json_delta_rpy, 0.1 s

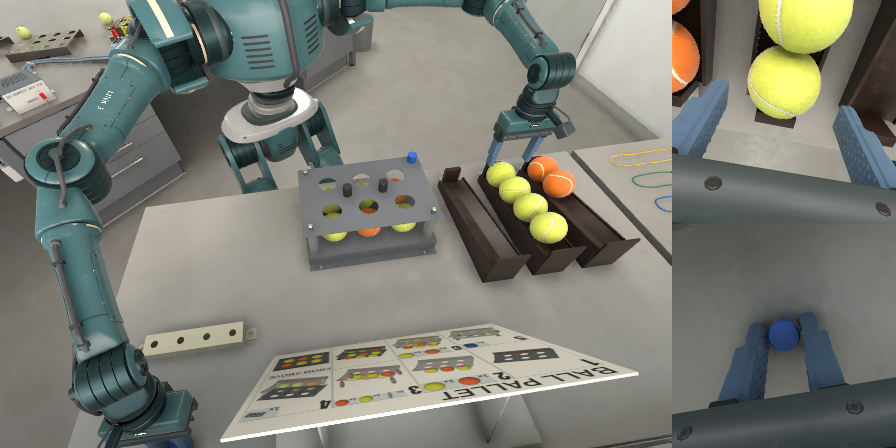R 598 -528 18, 27 -13 -95, -46 -89 0, 25. L 521 349 102, 0 -1 -100, -45 -89 1, 79. Base. Camera 791 -307 626, -53 31 -79, 57 82 -6

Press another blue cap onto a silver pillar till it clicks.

{"right": {"grip": 0.00}}
